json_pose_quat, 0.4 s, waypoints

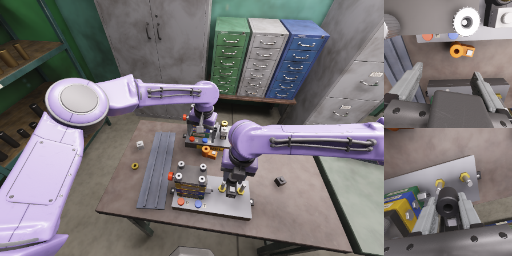R 374 -110 162, -1 -2 -100, -14 -99 2, 38. L 555 0 153, 0 0 -100, -29 -96 0, 90. Base. Camera 129 7 670, 67 5 -74, 8 -100 0
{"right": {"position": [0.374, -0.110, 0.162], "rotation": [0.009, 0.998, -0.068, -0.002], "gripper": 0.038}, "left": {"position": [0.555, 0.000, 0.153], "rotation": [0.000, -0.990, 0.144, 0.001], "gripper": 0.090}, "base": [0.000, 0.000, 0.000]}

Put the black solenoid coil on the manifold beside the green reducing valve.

{"right": {"position": [0.379, -0.089, 0.152], "rotation": [0.003, 1.000, -0.029, -0.002], "gripper": 0.028}, "left": {"position": [0.555, -0.001, 0.154], "rotation": [0.001, -0.989, 0.145, 0.001]}}
